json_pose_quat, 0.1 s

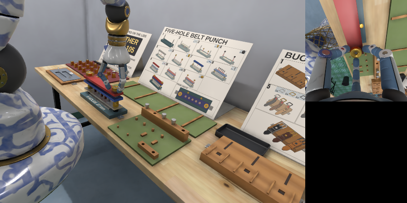R 401 88 118, 0 0 -100, 75 -66 0, 36, tips 0 -26 146, 23 13 146, -23 13 147. Base. Camera 29 -448 386, 66 61 -44, 72 -69 10
{"arm": {"position": [0.401, 0.088, 0.118], "rotation": [0.002, -0.912, -0.410, -0.001], "gripper": 0.036, "thumb": [0.000, -0.026, 0.146], "index": [0.023, 0.013, 0.146], "middle": [-0.023, 0.013, 0.147]}, "base": [0.000, 0.000, 0.000]}

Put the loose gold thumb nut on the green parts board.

{"arm": {"rotation": [0.001, -0.986, -0.168, -0.002], "thumb": [0.000, -0.025, 0.146], "index": [0.022, 0.013, 0.146], "middle": [-0.022, 0.012, 0.147]}}
